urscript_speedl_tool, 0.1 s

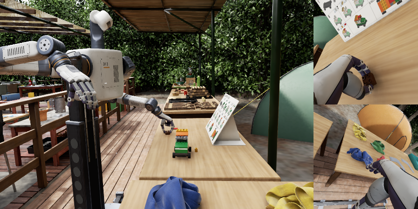R -259 112 803, 0 100 0, 88 0 -47, 96, tips 15 -12 123, 21 106 124, 4 106 125, -13 107 122, -28 104 102. L 59 444 1645, 0 100 0, -98 0 -19, 26, tips 15 -26 124, 24 -67 125, 7 -68 125, -10 -40 62, -21 -40 56. Base. Camera 468, -1 15 99, 100 4 0

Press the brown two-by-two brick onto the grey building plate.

speedl(in_tool([0.000, 0.000, 0.000, 0.00, 0.00, 0.00]), a=5) # right
rq_move(0) # right
set_thumb([0.000, 0.000, 0.000]) # right
set_index([0.000, 0.000, 0.000]) # right
set_middle([0.000, 0.000, 0.000]) # right
set_ring([0.000, 0.000, 0.000]) # right
set_little([0.000, 0.000, 0.000]) # right
speedl(in_tool([-0.001, 0.001, -0.053, 0.00, 0.00, 0.00]), a=5) # left
rq_move(225) # left
set_thumb([0.000, 0.000, 0.000]) # left
set_index([0.000, 0.000, 0.000]) # left
set_middle([0.000, 0.000, 0.000]) # left
set_ring([0.000, 0.000, -0.017]) # left
set_little([0.000, 0.000, 0.000]) # left
set_base([0.000, 0.000, 0.00])
